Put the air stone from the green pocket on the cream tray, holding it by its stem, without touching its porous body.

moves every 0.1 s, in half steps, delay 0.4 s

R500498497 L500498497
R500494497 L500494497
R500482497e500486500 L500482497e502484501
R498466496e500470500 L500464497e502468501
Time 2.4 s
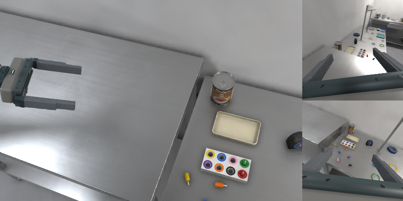C558 R537669243507548587600493496128e523709140 L437668366595530500507477403128e307701357

R498448496e500452503 L498446496e507454505
R498436496e500442503 L498434496e508446506
R498434499e500438503 L497432498e507442505
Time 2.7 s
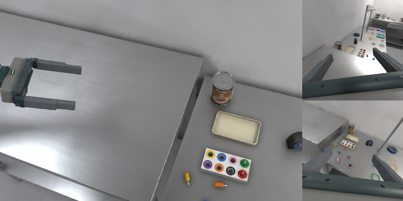C558 R537669243507548587600493496128e524708141 L437668366595530500507477403128e307700357

R498436499e500438503 L498436499e503438502
R500436497e500438503 L500434497e503436502
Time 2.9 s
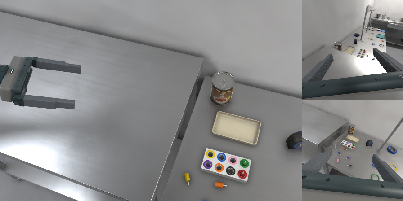C558 R537667243507548587600493496128e524707141 L437666366595530500507477403128e307699357

R498436496e500440500 L500436497e502436501
R498438496e500440500 L500436497e502438501
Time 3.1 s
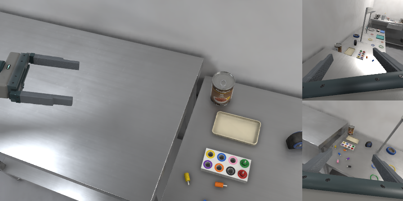C558 R537661243507548587600493496128e524699141 L437660366595530500507477403128e308692358

R498440496e500444500 L498440496e502442501
R500446497e500448500 L498444496e500444500
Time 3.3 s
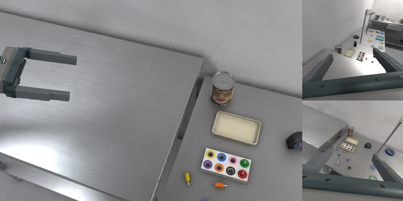C558 R537657243507548587600493496128e524697141 L437656366595530500507477403128e308690358

R500456497e500456497 L498456496e494446498
R500472497 L500472497e493462495
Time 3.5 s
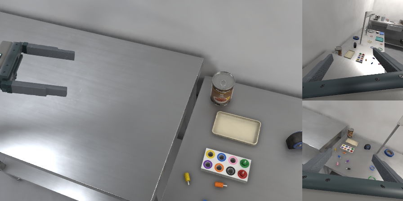C558 R537652243507548587600493496128e524692141 L437651366595530500507477403128e308685358

hold
hold
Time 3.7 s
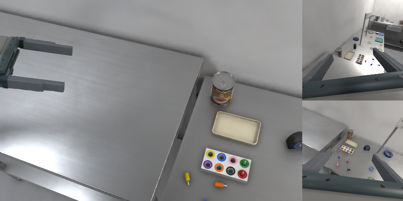C558 R537647243507548587600493496128e524687141 L437646366595530500507477403128e308680358

hold
L513504492502500501460
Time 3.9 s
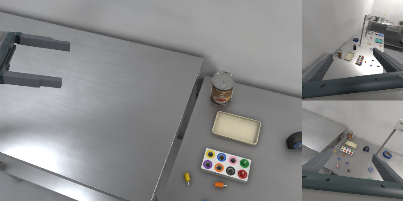C558 R537643243507548587600493496128e524682140 L437641366595530500507477403128e307674357

L529516487502498504460
L555532478503498507460
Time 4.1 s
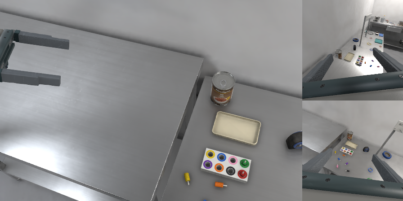C558 R537642243507548587600493496128e523681140 L437641366595530500507477403128e307673357

L577546472503496510460
L596558466503496512460
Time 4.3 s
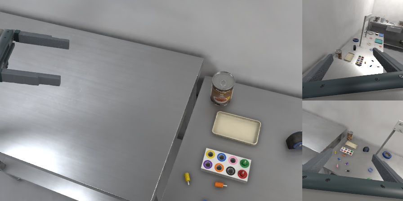C558 R537642243507548587600493496128e523681140 L437641366595530500507477403128e307673357

L606564463503496512482
L611568462503494512500
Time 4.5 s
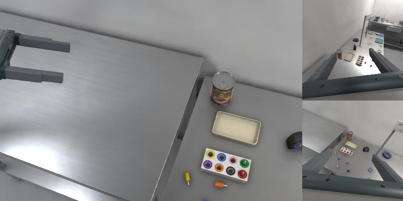C558 R537642243507548587600493496128e523681140 L439642365595531500508477403088e309672359

L612570460503494512500
L614572458504494515500
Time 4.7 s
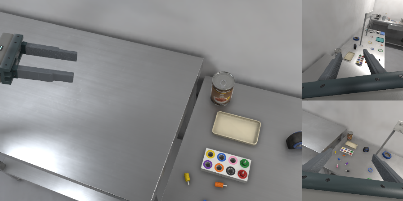C558 R537642243507548587600493496128e523681140 L446646363594534501509478403043e314671362

L612572460504494515500
L614572461504494515500e641506540
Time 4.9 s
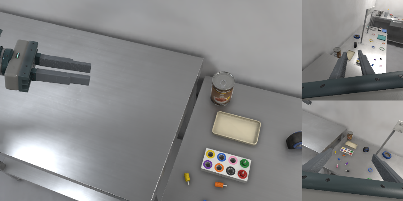C558 R537642243507548587600493496128e524681140 L455652360593538503511479403034e322670366

L613572463505494513500e643504531
L613572463505494513500
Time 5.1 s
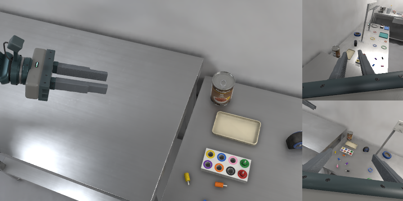C558 R537642243507548587600493496128e524681140 L462656358592540504513480403034e327670368

L611574462505496513500
L611576462504496515500
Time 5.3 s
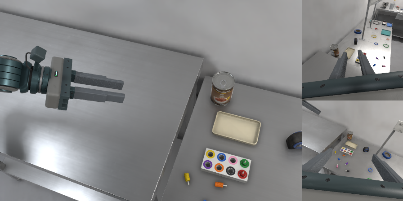C558 R537642243507548587600493496128e523681140 L471662355590544506515482403034e337671372

L612576464504494515500
L611578466505494513500
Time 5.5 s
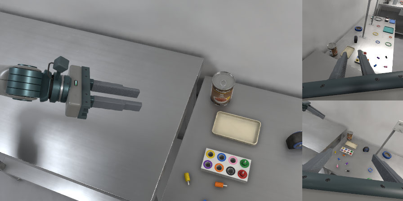C558 R537642243507548587600493496128e523681140 L482670352587548508518484403034e354671376

L611578466503494512500
L608580467503494512500e634524478
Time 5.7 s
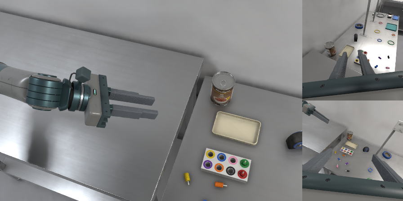C558 R537642243507548587600493496128e523681140 L492676349585552510520486403034e366672377

L607580468505494513500e631522471
L607582471505494513500e629522464
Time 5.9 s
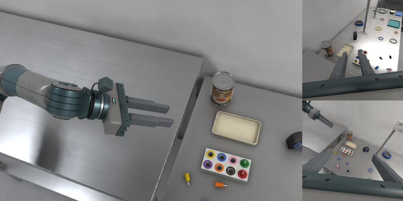C558 R537642243507548587600493496128e523681140 L501683346582555511522488403034e378674377

L606584473505494513500e626526458
L605588474505494513500e619528455
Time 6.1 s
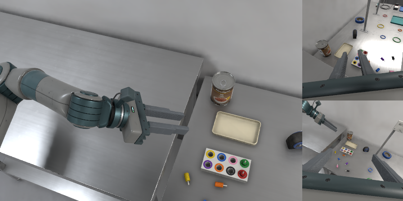C558 R537642243507548587600493496128e523681140 L510689344580558513523490403034e389676375

L602590475503496512500
L594588479503496512500
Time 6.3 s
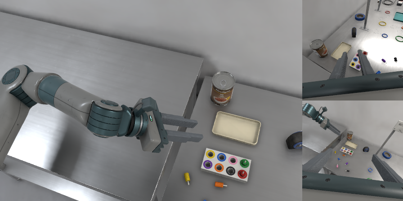C558 R537642243507548587600493496128e523681140 L516694342578561514525491404034e394677374

L585584485503496512500
L569576490503496510500
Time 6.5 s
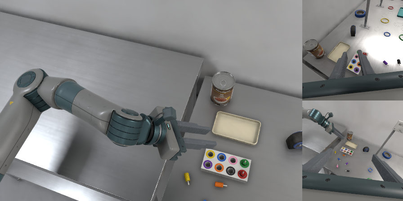C558 R537642243507548587600493496128e523681140 L527703339575564517527494404034e408680369

L554568497503496510500
L537552500
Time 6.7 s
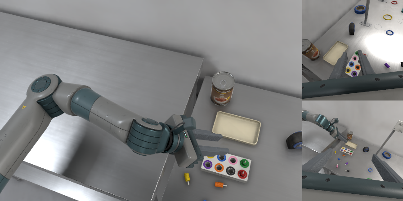C558 R537642243507548587600493496128e523681140 L534709337573566518528495404034e413681367

L523538502502498504500
L510522503
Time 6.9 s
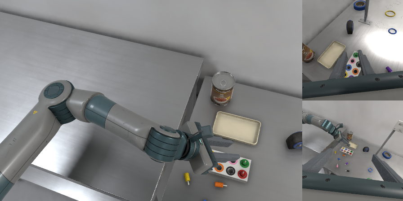C558 R537642243507548587600493496128e523681140 L541716336570569520529497404034e421683363

L503510502
hold
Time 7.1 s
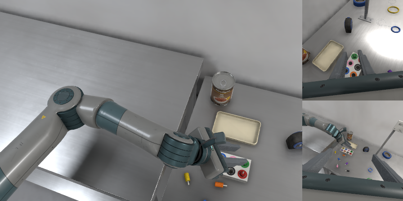C558 R537642242507548587600493496128e523681140 L547723335567571521531499405034e427686359

hold
hold
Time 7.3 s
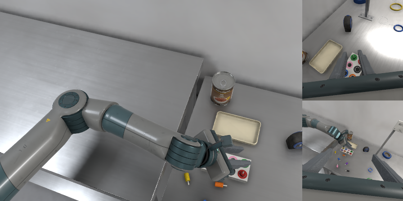C558 R537642242507548587600493496128e523681140 L549726335566572522531500405034e429688358

hold
hold
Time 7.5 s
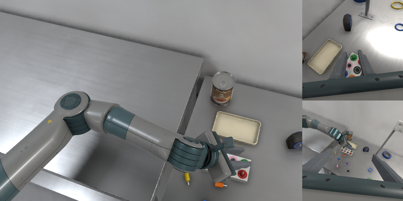C558 R537642242507548587600493496128e523681140 L550727336566572522531500405034e429688358

L497496500
L496494499
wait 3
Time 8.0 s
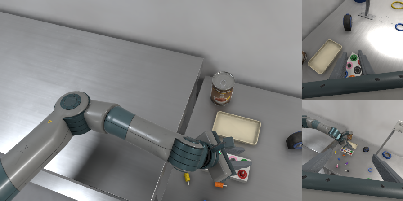C558 R537642242507548587600493496128e523681140 L550727336566572522531500405034e429688358

hold
L506514502
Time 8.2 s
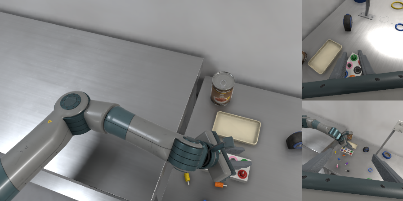C558 R537642242507548587600493496128e523681140 L550727336566572522531500405034e429688358

L512528504
L518542506
L520544507
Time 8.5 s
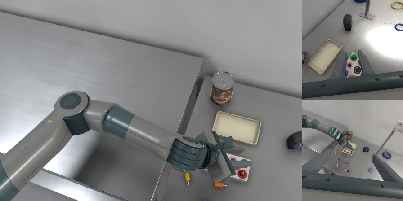C558 R537642242507548587600493496128e523681140 L550727336566572522531500405034e429688358

L515538506
L512530504
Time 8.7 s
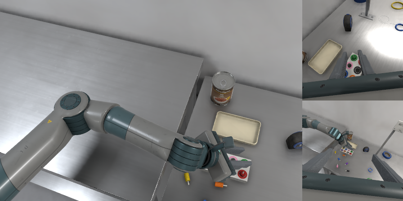C558 R537642242507548587600493496128e523681140 L550729336566572522531500405034e429689357

hold
hold
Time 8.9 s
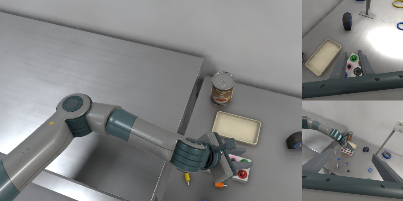C558 R537642242507548587600493496128e523681140 L552731336566572522531500405034e430690357

hold
hold
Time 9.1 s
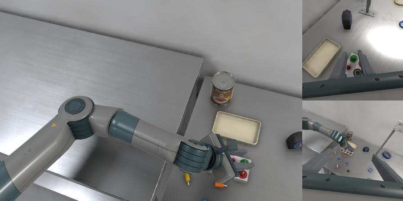C558 R537642243507548587600493496128e523681140 L553735337566572522531500405034e430692356

L498498499497498500466
hold
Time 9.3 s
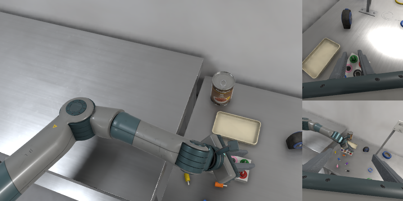C558 R537642242507548587600493496128e523681140 L554736337566572522531500405034e431693355

L498498499500500500500
hold
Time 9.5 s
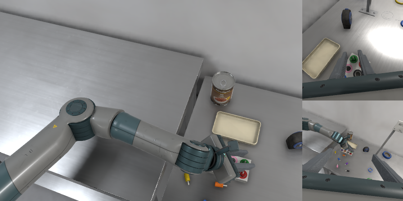C558 R537642242507548587600493496128e523681140 L554736337566572522531500405034e431693355

hold
L497490500500500500500e507490497
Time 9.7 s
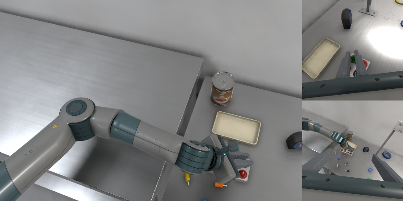C558 R537642242507548587600493496128e523681140 L554736337566572522532500405003e431693355

L497480500
L497468500
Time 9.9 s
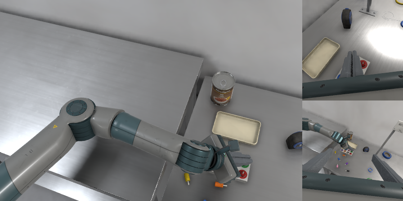C558 R537642242507548587600493496128e523681140 L554736337566572522532500405002e431693355

L497460500
L498460499
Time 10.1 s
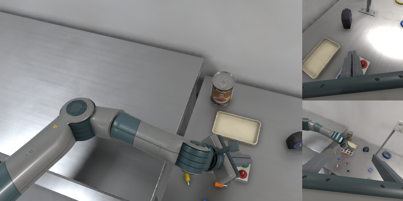C558 R537642242507548587600493496128e523681140 L554736337566572522532500405002e431693355

L498466499
L498476499
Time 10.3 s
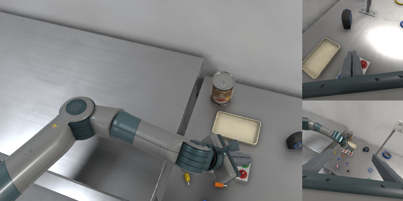C558 R537642242507548587600493496128e523681140 L554734337566572522532500405002e431691355

hold
hold
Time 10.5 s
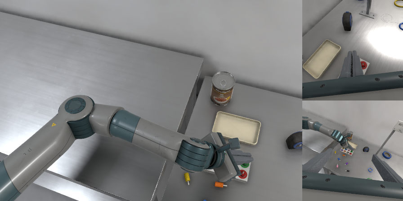C558 R537642242507548587600493496128e523681140 L554732337566572522532500405002e431690356

hold
hold
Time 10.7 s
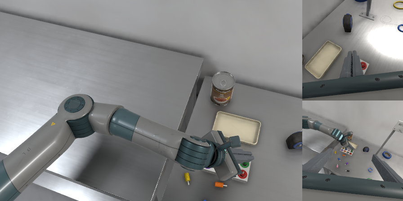C558 R537642242507548587600493496128e523681140 L554729337566572522532500405002e431689356

L499492512500498500500
L501488526500496500500
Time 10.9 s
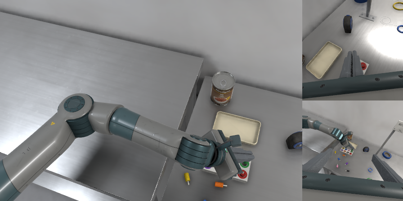C558 R537642242507548587600493496128e523681140 L554728337566572522532500405002e431688356

L502484548500492500500
L504486570500490500500
L505492590500486500500
L505498602500484500500
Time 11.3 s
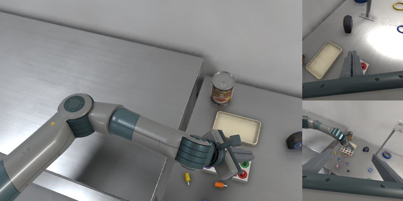C558 R537642242507548587600493496128e523681140 L554728337566572522532500405002e432688356

L507506603501484498500
L506516595501486498500
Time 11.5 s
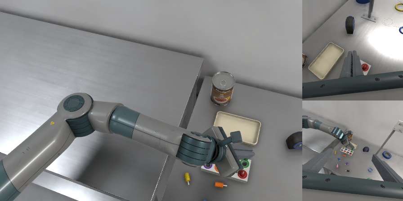C558 R537642242507548587600493496128e523681140 L555727342565572524534500406002e431687356

L504526580501486498500
L502534563501488498500
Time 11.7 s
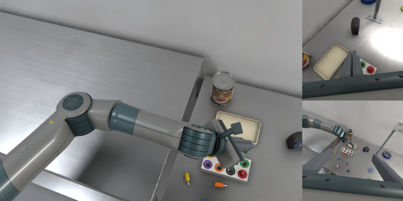C558 R537642242507548587600493496128e523681140 L555726347564572525536500407002e431687356

L501538543
L500538527501494498500e507514493
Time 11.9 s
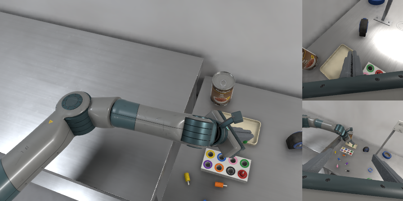C558 R537642243507548587600493496128e523681140 L556727356563573528541500409002e431686356

L500534514
L498526506500498500500
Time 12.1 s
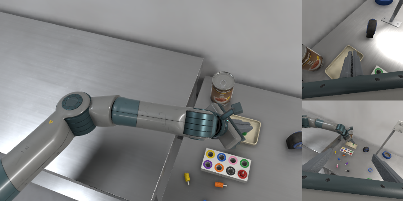C558 R537642243507548587600493496128e523681140 L556729363562572530544500410002e430687356

hold
L497506500
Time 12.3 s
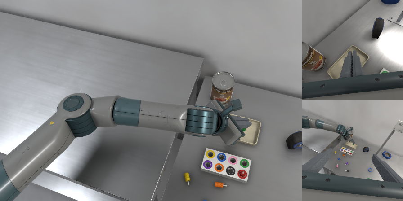C558 R537642243507548587600493496128e523681140 L557732367561572532547500412002e431689356

hold
hold
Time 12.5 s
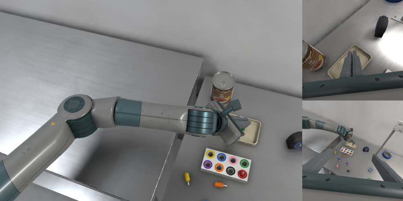C558 R537642243507548587600493496128e523681140 L557735369561572533548500412002e431690356

hold
L498500499500500500532
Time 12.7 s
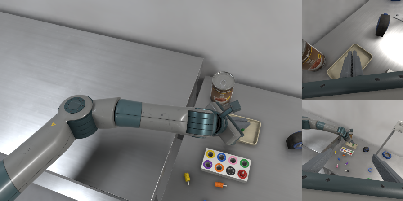C558 R537642243507548587600493496128e523681140 L557737369561572533548500412002e431690356

hold
hold
hold
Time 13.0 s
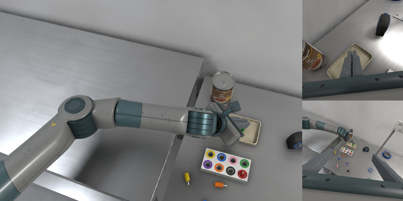C558 R537642242507548587600493496128e523681140 L557737369561572533548500412002e431690356

L497494498
L492484497
